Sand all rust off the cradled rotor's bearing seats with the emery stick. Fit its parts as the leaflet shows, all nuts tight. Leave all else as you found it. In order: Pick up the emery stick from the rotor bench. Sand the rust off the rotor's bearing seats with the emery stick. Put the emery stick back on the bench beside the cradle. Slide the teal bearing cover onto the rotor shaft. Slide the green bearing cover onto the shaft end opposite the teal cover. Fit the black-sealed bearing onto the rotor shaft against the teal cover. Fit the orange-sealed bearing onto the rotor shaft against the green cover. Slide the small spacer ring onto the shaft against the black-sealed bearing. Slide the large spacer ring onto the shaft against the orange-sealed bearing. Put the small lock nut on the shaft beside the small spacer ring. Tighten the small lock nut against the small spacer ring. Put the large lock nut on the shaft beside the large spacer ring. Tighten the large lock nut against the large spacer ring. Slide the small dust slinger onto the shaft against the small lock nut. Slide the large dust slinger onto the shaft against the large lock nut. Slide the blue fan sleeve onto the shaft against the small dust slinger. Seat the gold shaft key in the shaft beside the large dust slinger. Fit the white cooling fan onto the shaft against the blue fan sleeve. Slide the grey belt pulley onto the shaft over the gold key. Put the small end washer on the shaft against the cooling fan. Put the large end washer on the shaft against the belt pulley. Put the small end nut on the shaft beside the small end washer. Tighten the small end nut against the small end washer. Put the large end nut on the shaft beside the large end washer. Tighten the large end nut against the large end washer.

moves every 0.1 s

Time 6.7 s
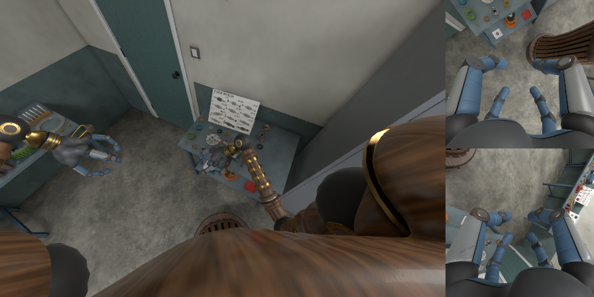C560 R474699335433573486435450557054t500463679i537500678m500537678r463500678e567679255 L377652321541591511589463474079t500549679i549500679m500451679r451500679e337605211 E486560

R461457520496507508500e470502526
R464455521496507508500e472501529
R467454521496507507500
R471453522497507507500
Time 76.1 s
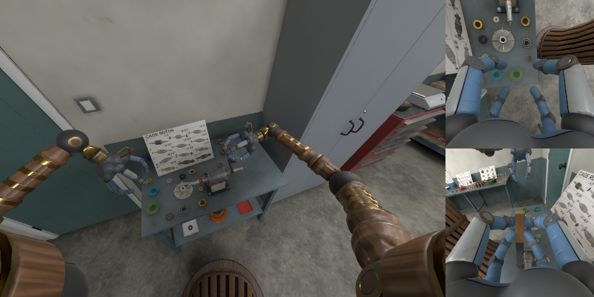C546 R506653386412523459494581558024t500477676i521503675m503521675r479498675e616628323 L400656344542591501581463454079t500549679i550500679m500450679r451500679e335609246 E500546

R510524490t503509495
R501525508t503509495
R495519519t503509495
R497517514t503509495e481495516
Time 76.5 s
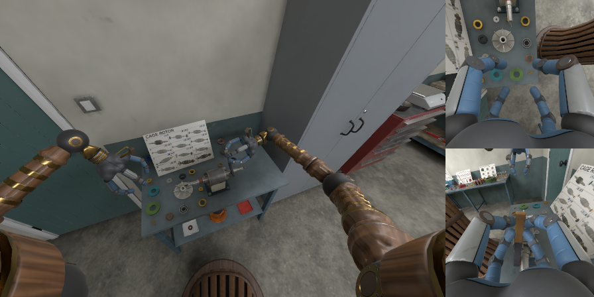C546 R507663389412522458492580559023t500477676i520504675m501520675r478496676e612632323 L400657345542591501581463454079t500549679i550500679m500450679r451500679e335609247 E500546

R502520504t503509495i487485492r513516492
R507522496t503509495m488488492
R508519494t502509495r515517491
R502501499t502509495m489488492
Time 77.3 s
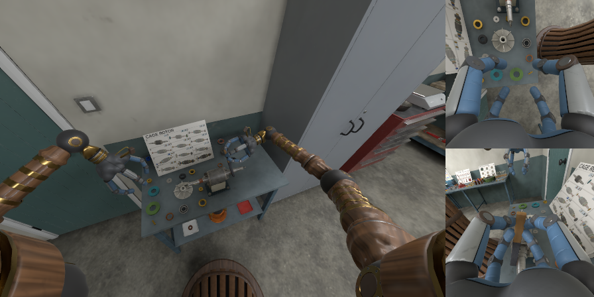C546 R506663391412523458493580559023t500477676i519505674m500520675r478495676e610630326 L400657344542591501581463454079t500549679i550500679m500450679r451500679e336609247 E500546

R507516495t502509495
R509526493t502509495
R508521493503500501500t502509495
R505501489509500503500t502509495
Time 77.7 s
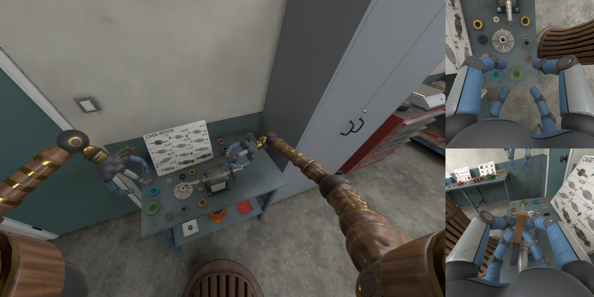C546 R509672388412523459492579561023t500477676i519505675m500520675r478495676e609634323 L400656344542591501581463454079t500549679i550500679m500450679r451500679e335609246 E500546

R502481486516500505500t502509495i489483493e519505483
R502472481519500507500t502509495e523505479
R504478478519500507500t502509495r516517491
R509499479519500507500t502509495
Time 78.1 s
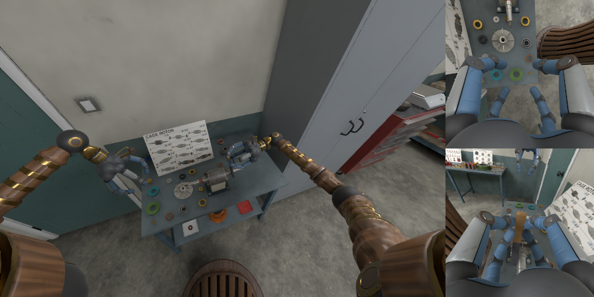C546 R509663381410525465487562578023t500477676i519505675m500520675r478495676e619638313 L400657344542591501581463454079t500549679i550500679m500450679r451500679e335609247 E500546

R512520481519499508500t502509495
R512532485519499508500t502509495
R511530486519500507500t502509495e496524474
R508511481519500507500t502509495m491488492e502518472
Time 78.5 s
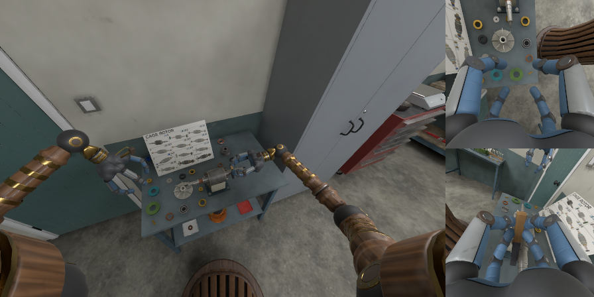C546 R514675374407523472481533592023t500477676i519505675m500520675r478495676e620649299 L400657345542591501581463454079t500549679i550500679m500450679r451500679e335609247 E500546

R506493478517499506500t502509495
R503491485511499504500t502509495m491488493
R501496494t502509495
Rt502509495
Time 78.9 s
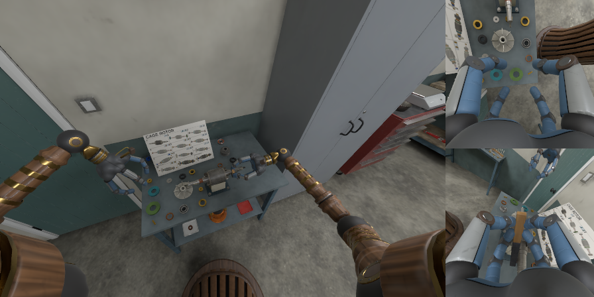C546 R515673369406522475479521596023t500477676i519505675m500520675r478494676e621653291 L400657345542591501581463454079t500549679i550500679m500450679r451500679e335609247 E500546

Rt502509495
R502498496503500501500t502509495m492488493
R504495484509500503500t501509495
R506494477514500505500t501509495r516517490
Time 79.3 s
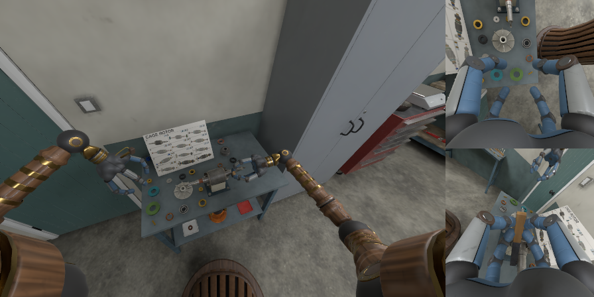C546 R516672365405522476479513597023t500477676i519505675m500520675r478495676e622655286 L400657345542591501581463454079t500549679i550500679m500450679r451500679e335609246 E500546

R504504489510500504500t501509495
R502517505506499503500t501509495
R502529510510499504500t501509495e489505506
R504532504516500505500t501509495
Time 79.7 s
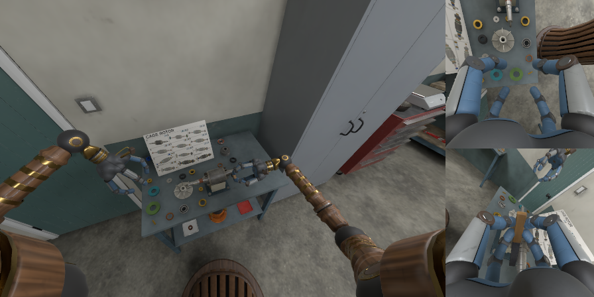C546 R517678367404519478478501598023t500477676i519505675m500520675r478494675e619659284 L400657345542591501581463454079t500549679i550500679m500450679r451500679e335609248 E500546

R506518488518500506500
R507502473519500507500
R507498466520500507500e490519459
R506504470519500507500
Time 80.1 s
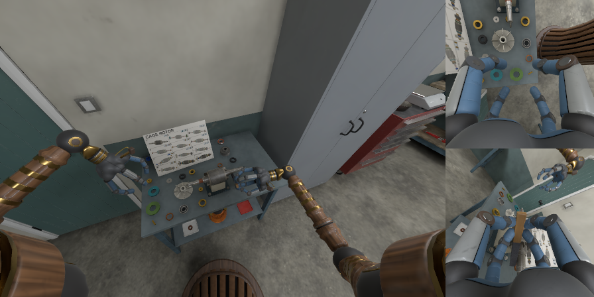C546 R519683356402514484481469593023t500477676i519505675m500520675r478494675e614667268 L400656345542591501581463454079t500549679i550500679m500450679r451500679e335609247 E500546

R504517489519499506500
R501528508519499506500
R499532519519499507500
R498529518519499507500t501509495m493489493r516518491
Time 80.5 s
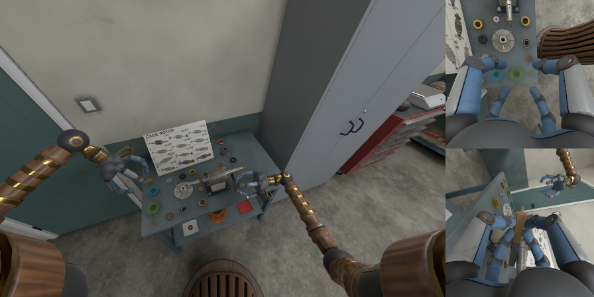C546 R520693359401508487484446583023t500477676i519505675m499520675r478494675e606671267 L400657345542591501581463454079t500549679i550500679m500450679r451500679e335609248 E500546

R501521499519500506500e488504503
R505513479517501505500e487509480
R506503470511501503500e488511471
R504497475
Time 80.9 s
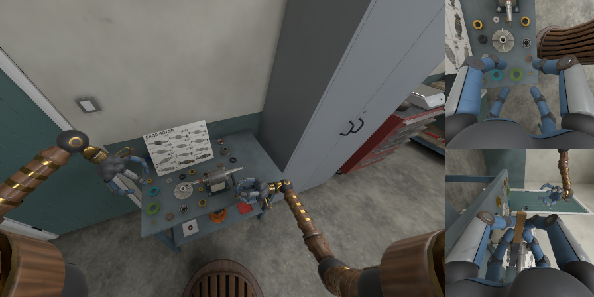C546 R521700353401503489490428569023t500477675i519505675m500520674r478494675e600675261 L400657345542591501581463454079t500549679i550500679m500450679r451500679e335609247 E500546

R501498497
R498501517
R496503527
R496502523
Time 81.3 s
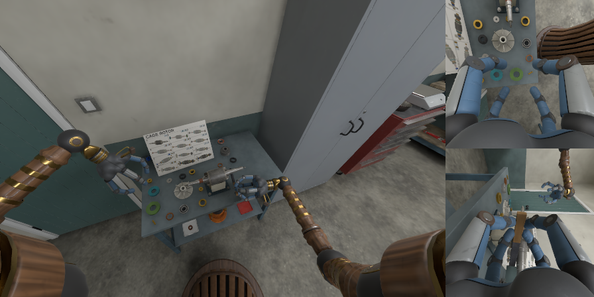C546 R519701360401503487489428569023t500477675i519505675m500520674r478494675e601673267 L400657345542591501581463454079t500549679i550500679m500450679r451500679e335609247 E500546

R501498501t501509495m494489494
R505495479e496507478
R506494470502501501500
R505497473
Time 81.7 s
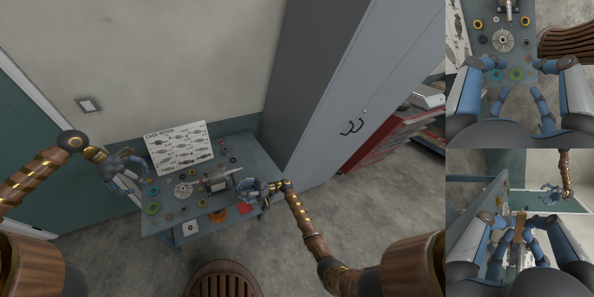C546 R521700354401503488489428569023t500477675i519505675m500520675r478494675e599675261 L400657345542591501581463454079t500549679i550500679m500450679r451500679e335609247 E500546

R503511483
R503523491e501500501
R504517484e510497495
R506504474e519495482
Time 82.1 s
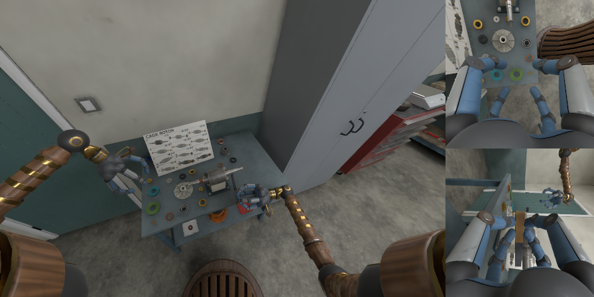C546 R522706348401502488490428568023t500477676i521503675m503520675r479497675e599676256 L400657345542591501581463454079t500549679i550500679m500450679r451500679e336609247 E500546

R505498477i487485492m489488493r514515492e517495484
R502499488
hold
R500500500500499500500
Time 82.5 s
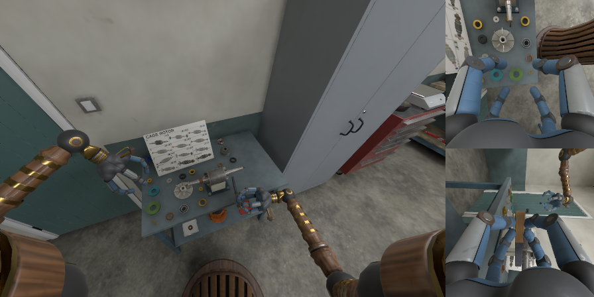C546 R523706343401503488490427568023t500477676i521503675m503520675r479497675e603675252 L400657345542591501581463454079t500549679i550500679m500450679r451500679e335609248 E500546

R501499500
hold
hold
hold
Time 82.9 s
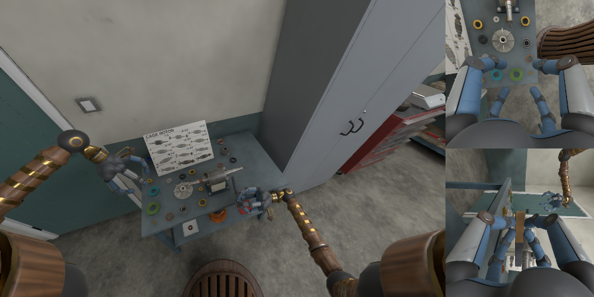C546 R523706342401503487489427568023t500477676i521503675m503520675r479497675e603675252 L400657345542591501581463454079t500549679i550500679m500450679r451500679e335609247 E500546

R502499498t501509495m488487492
hold
hold
R502488495500499500500
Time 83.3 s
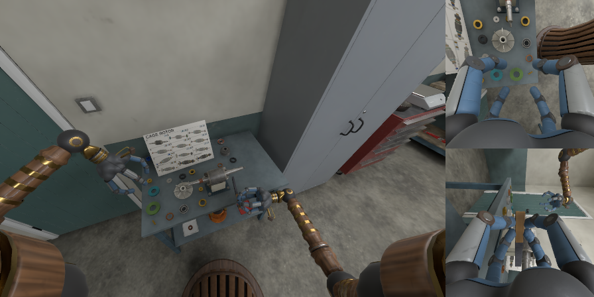C546 R523705342401503487489428568023t500477676i521503675m503520675r479497675e604675251 L400657345542591501581463454079t500549679i550500679m500450679r451500679e335609247 E500546

R504476492501497500500
R505469490502494501500
R503467490503492502500
R492467489501492501500t501509495m487487492
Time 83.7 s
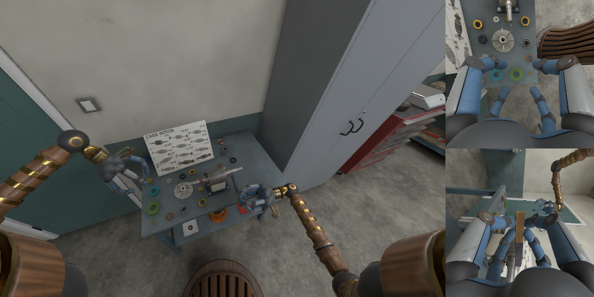C546 R524694339402503480485426565023t500477676i521503675m503520675r479497675e607673251 L400657345542591501581463454079t500549679i550500679m500450679r451500679e335609248 E500546

R479469488498492500500
R468471486495494499500e500500507
R462472485494495499500e498501506
R459473485494496498500
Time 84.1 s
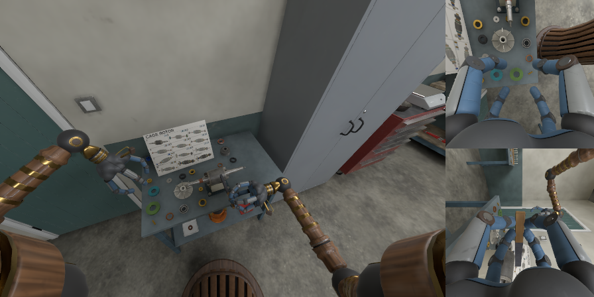C546 R509679332405503469475431568023t500477676i521503675m503520675r479497675e608673253 L400657345542591501581463454079t500549679i550500679m500450679r451500679e335609247 E500546

R458475486493497498500
R456478486492497497500
R457481488492497497500t501509495m486487492
R465487491494498498500
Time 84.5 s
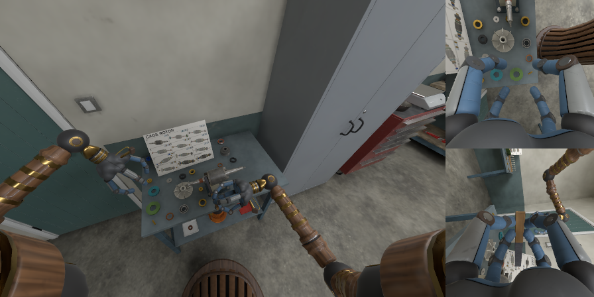C546 R490670326407505464468441574023t500477676i521503675m502520675r479497675e604674258 L400657345542591501581463454079t500549679i550500679m500450679r451500679e336609248 E500546

R476493494495499499500
R488497496
R497499498
R502500499500501500500
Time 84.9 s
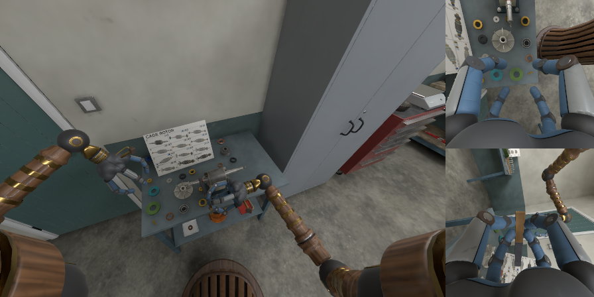C546 R485669325407504463467444576023t500477676i521503675m502520675r479497675e601675260 L400657345542591501581463454079t500549679i550500679m500450679r451500679e336609247 E500546

hold
R501499499 B500501499
B499507490
B498518473
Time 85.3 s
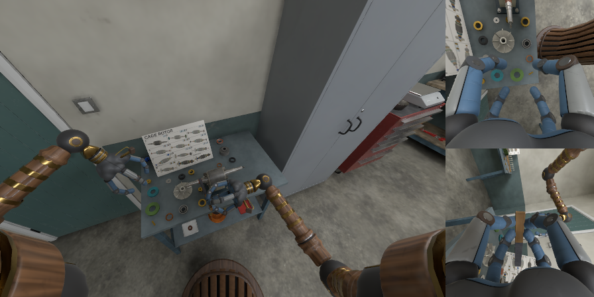C546 R485669325407504464468444576023t500477676i521503675m502520675r479497675e600675259 L400656345542591501581463454079t500549679i550500679m500450679r451500679e335609247 E500546

B497529456
B496536445
B496539441
B496536445
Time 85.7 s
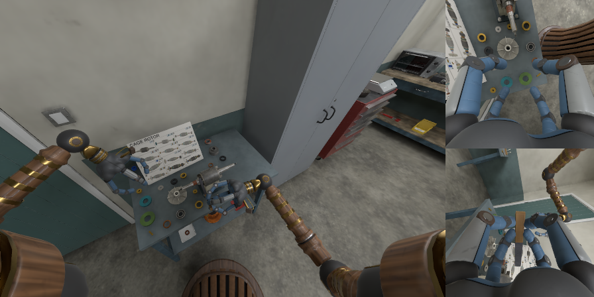C546 R485669325407505464467444576023t500477676i521503675m502520675r479497675e603675262 L400657345542591501581463454079t500549679i550500679m500450679r451500679e338609245 E500546

B497528456
B498517473
hold
hold
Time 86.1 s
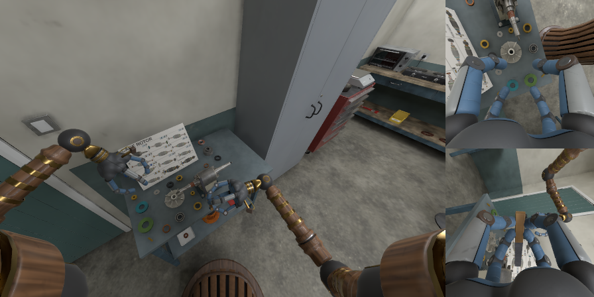C546 R486669325407504464468444576023t500477676i521503675m502520675r479497675e602675259 L401657345542591501581463454079t500549679i550500679m500450679r451500679e336609248 E500546

hold
hold
hold
hold
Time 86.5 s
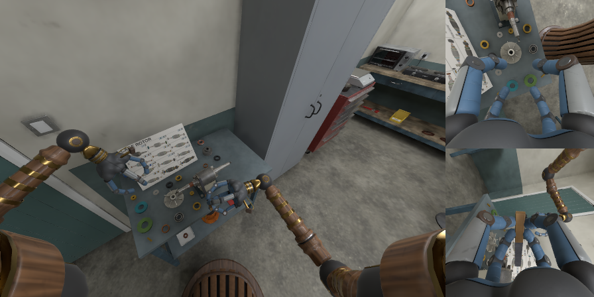C546 R485669325407504464468444576023t500477676i521503675m502520675r479497675e601675259 L400656345542591501581463454079t500549679i550500679m500450679r451500679e335609247 E500546

hold
hold
Rt501509495m486487492
Rt501509495
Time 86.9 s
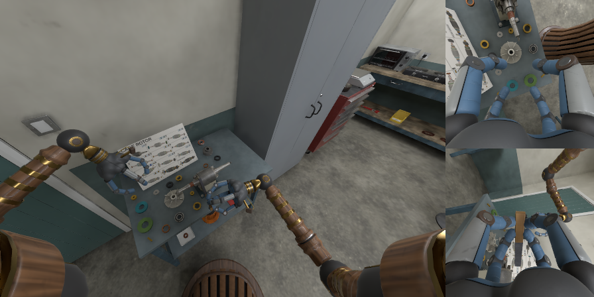C546 R485669325407504464468444576023t500477676i521503675m502520675r479497675e601675259 L400657345542591501581463454079t500549679i550500679m500450679r451500679e335609247 E500546

R498501499499500500500t501509495
R489505500497500499500t501509495
R480509501495500498500t501509495
R473512500493499497500t501509495
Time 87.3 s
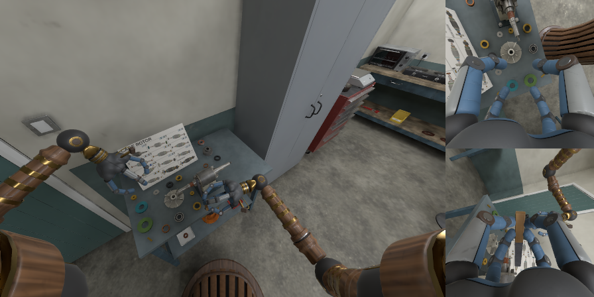C546 R479672326407504463466449579023t500477676i521503675m502520675r479497675e598676261 L400657345542591501581463454079t500549679i550500679m500450679r451500679e336609248 E500546

R473512500493499497500t501509495
R483508501495500498500t501509495
R494504502t501509495
R499501501500501499500t501509495
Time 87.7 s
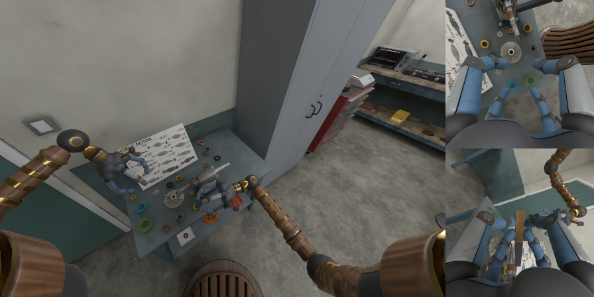C546 R473676326408504462464455582023t500477676i521503675m502520675r479497675e592677264 L400657345542591501581463454079t500549679i550500679m500450679r451500679e336609247 E500546

Rt501509495
Rt501509495
Rt501509495
Rt501509495
Rt501509495
R502503497503500502500t501509495
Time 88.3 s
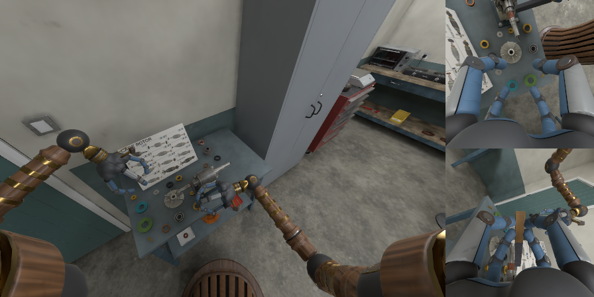C546 R472676326408505462464456582023t500477676i521503675m502520675r479497675e592677264 L400657345542591501581463454079t500549679i550500679m500450679r451500679e336609247 E500546

R503509497507500503500t501509495
R499509504506500503500t501509495e484505499
R494507514t501509495e476505508
R492506518t501509495e482501518
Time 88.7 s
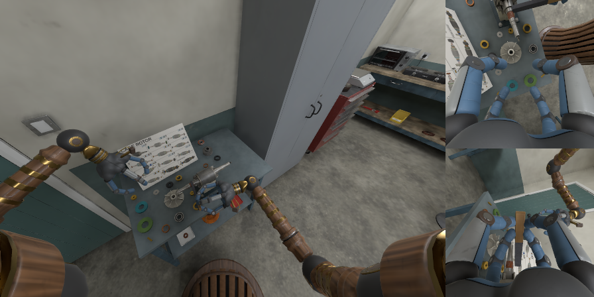C546 R471679329407504463466449579023t500477676i521503675m502520675r479497675e587678264 L400656345542591501581463454079t500549679i550500679m500450679r451500679e335609248 E500546

R494512513t501509495e491498516
R498518506t501509495e495499508
R499517507t501509495
R497513512t501509496
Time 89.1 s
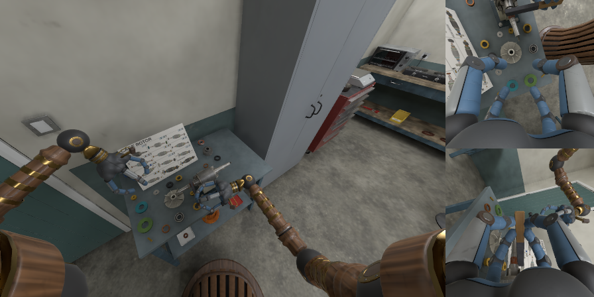C546 R469686334408504462466448579024t500477676i521503675m504521675r480498675e584678269 L400657345542591501581463454079t500549679i550500679m500450679r451500679e336609247 E500546

R493509519500500499500t502509495r513514492
R491506522t502509495
R497502508t502509495r512513492
R507497487t502509495i485486491
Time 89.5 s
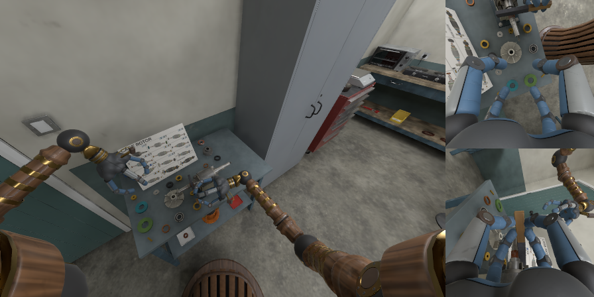C546 R466689341408504461465448578024t500477676i522502675m505521675r480499675e585675279 L400657345542591501581463454079t500549679i550500679m500450679r451500679e336609247 E500546

R512494475t502509495m483486491
R511494474t502509496r511513493e500507472
R506497486t502509496e507501492
R499502505t502509496
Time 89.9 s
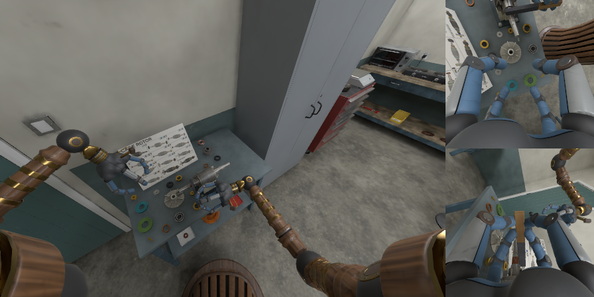C546 R470687333407505463466448578024t500477676i522502675m505521675r480499675e584678267 L400656345542591501581463454079t500549679i550500679m500450679r451500679e336609248 E500546

R493505519t502509495
R490505524t502509495
R492500518497501498500t502509495
R500488500491501494500t502509495
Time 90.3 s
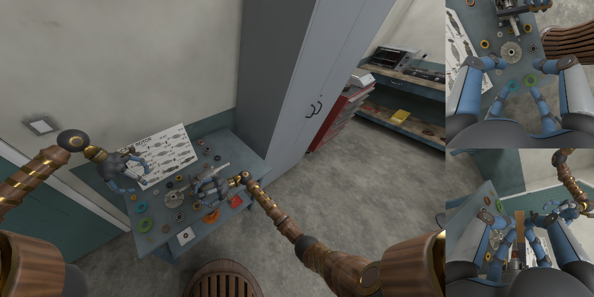C546 R466688341408505461464450579024t500477676i522502675m505521675r480499675e585675279 L400657345542591501581463454079t500549679i550500679m500450679r451500679e336609247 E500546

R505476486486501490500t502509495
R506471482484501488500t502509495e513498494
R502474491484501489500t502509495e518491510
R495484510484500490500t502509495e516483534
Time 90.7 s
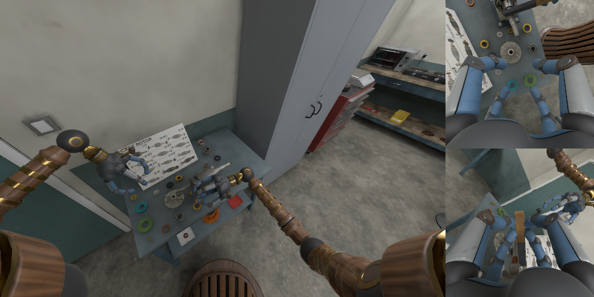C546 R467678337409511461460474588024t500477676i522502675m505521675r480499675e591674279 L400656345542591501581463454079t500549679i550500679m500450679r451500679e336609248 E500546

R488494524485499490500t502509495e507479549
R485501531485500490500t503509495e498477551
R485501530484501489500t503509495
R490489516483501489500t503509495
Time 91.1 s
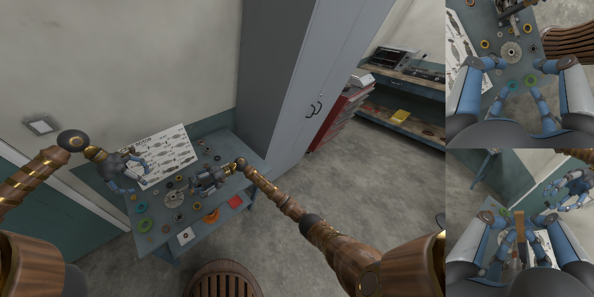C546 R461677347411516457456497590024t500477676i522502675m506521675r480499675e591664299 L400657345542591501581463454079t500549679i550500679m500450679r451500679e336609247 E500546

R495475502484501489500t503509495
R495467497484501489500t503509495
R495468499485501490500t503509495e504481525
R497480500490501494500t503509495
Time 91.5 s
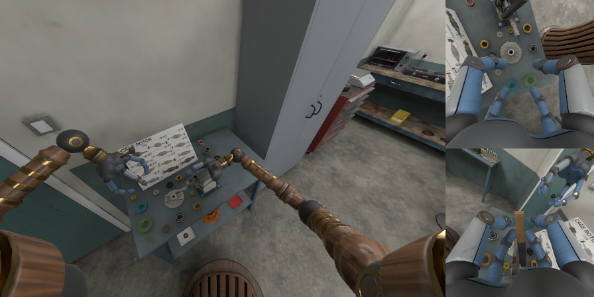C546 R458667349414520453459526587024t500477676i522502675m505521675r480499675e593657309 L400657345542591501581463454079t500549679i550500679m500450679r451500679e336609247 E500546

R499493500t503509495
R500499499499500500500t503509495
Rt503509495
R502501499t503509495
